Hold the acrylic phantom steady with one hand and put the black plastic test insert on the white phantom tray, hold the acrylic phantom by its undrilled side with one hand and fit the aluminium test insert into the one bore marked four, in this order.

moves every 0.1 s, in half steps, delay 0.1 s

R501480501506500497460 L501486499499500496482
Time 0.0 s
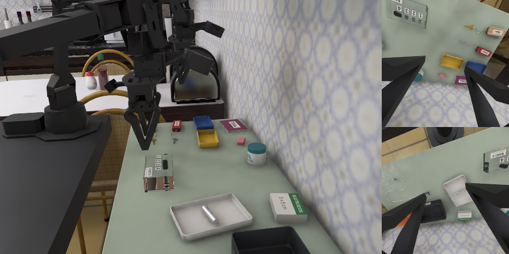C521 R482554377499600498490501600066 L494547465498600501491499600066

R497486511504500493460 L498496489494496500500
R493494528503502486460 L490512471488490508500
R482510557505502473483 L477534443478478518500
R466528592506498459500 L462556412465466530500
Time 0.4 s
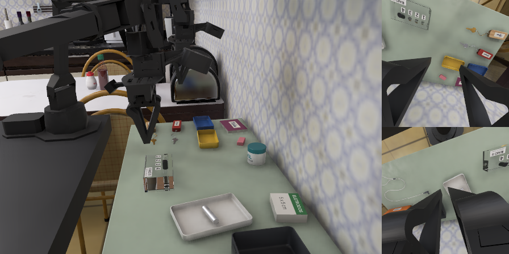C521 R482554378503600498492502600009 L494548463496600497487502599048

R453538620508492446500 L452566386458454540500
R444544640511486438500 L447570372454446548500
R447546645516480435500 L448572368456440552500
R457548641521474434500 L451574368457434556500
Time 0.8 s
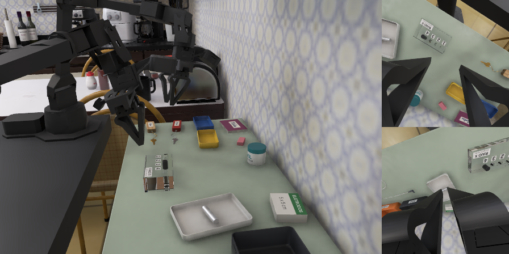C521 R475563396530595500489503599008 L486560446477594473459516590048

R479542621523470437500 L467574383462430560500
R502532596526466443500 L491572405467428561500
R520522566523468454500 L515558431471436554500
R533518538518474467500 L530540453477450540500
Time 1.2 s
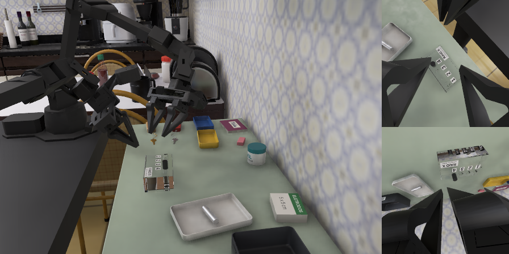C521 R471573415558580517473499596008 L481573428464575445424511564048

R530498518513482479500 L532518473485466525500
R522474509512490486500
L516492491
R510442507512498495500 L513488493496496498500
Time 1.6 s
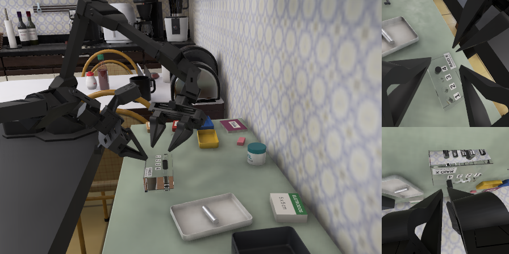C521 R474582417564573525463500593008 L483578424464566434412501548048

hold
hold
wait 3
R505452506 L514494498497498494486
R507464504 L519502496496500493500
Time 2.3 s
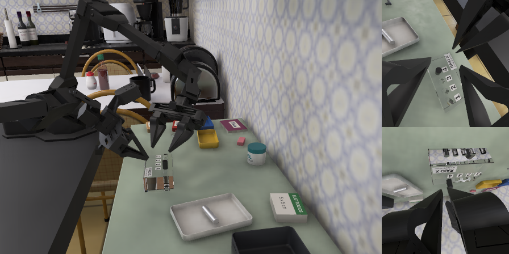C521 R474582418564572525463500593008 L483578424464565433412501548048

R510488502510500499500 L521516497
R511508500507500499500 L523526495495500494500
R513516499506500500500 L519534496
R511520498 L513534499497498497500
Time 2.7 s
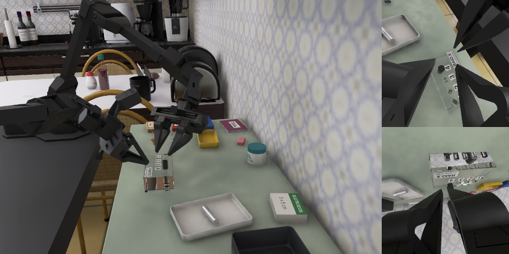C521 R475585417564572526463499593008 L485582424464565433413502549034

R504524496 L507528499
R499522496 L503518500
R496514498503498497500 L503510500
R494506500
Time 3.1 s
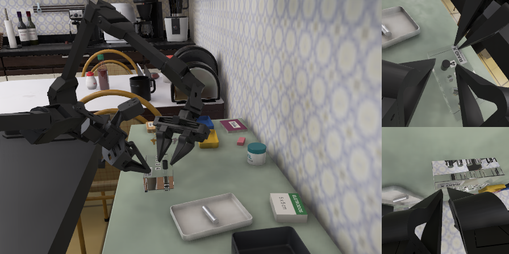C521 R475591416563573527463498593008 L486588423465565433413503548034

hold
R493504498
hold
hold
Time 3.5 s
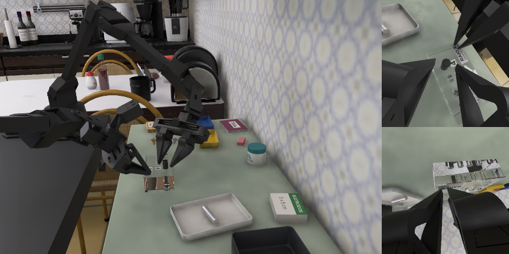C521 R475591416565571528462498592008 L485589424465565433412503548034

L508490500499500499466
L513488499497500497500
L514486501
L514484501
